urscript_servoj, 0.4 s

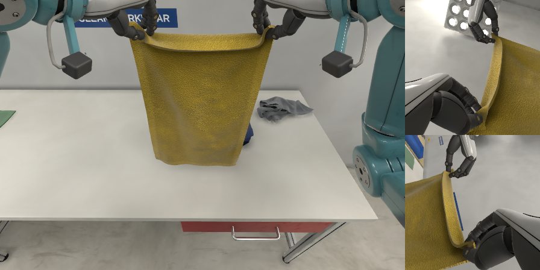R joints 65 18 -19 124 37 -97 -6, 513 -120 1323, 67 0 -74, 53 71 47, 1, tips 16 41 122, 21 57 124, 5 57 124. L joints 76 34 -37 124 45 -83 10, 512 112 1323, 67 0 -74, -52 71 -48, 2, tips 15 -40 123, 22 -56 125, 4 -57 125. Torso joints 388. Base. Head 0 46. Camera 123 1 1446, 70 0 -72, 0 -100 0
servoj([1.1420, 0.3056, -0.3347, 2.1625, 0.6394, -1.6847, -0.1119]) # right
rq_move(253) # right
set_thumb([0.016, 0.041, 0.122]) # right
set_index([0.021, 0.057, 0.124]) # right
set_middle([0.005, 0.057, 0.124]) # right
servoj([1.3272, 0.5857, -0.6467, 2.1649, 0.7810, -1.4528, 0.1779]) # left
rq_move(249) # left
set_thumb([0.015, -0.040, 0.123]) # left
set_index([0.022, -0.056, 0.125]) # left
set_middle([0.004, -0.057, 0.125]) # left
set_torso([0.388])
set_base([0.000, 0.000, 0.0000])
set_head([0.0014, 0.7998])

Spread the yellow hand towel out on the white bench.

servoj([1.1413, 0.3070, -0.3329, 2.1626, 0.6404, -1.6848, -0.1129]) # right
rq_move(255) # right
set_thumb([0.016, 0.050, 0.119]) # right
set_index([0.020, 0.050, 0.121]) # right
set_middle([0.004, 0.056, 0.124]) # right
servoj([1.3289, 0.5844, -0.6473, 2.1641, 0.7803, -1.4539, 0.1778]) # left
rq_move(255) # left
set_thumb([0.017, -0.051, 0.119]) # left
set_index([0.021, -0.046, 0.121]) # left
set_middle([0.004, -0.054, 0.123]) # left
set_base([0.000, 0.125, 0.0005])
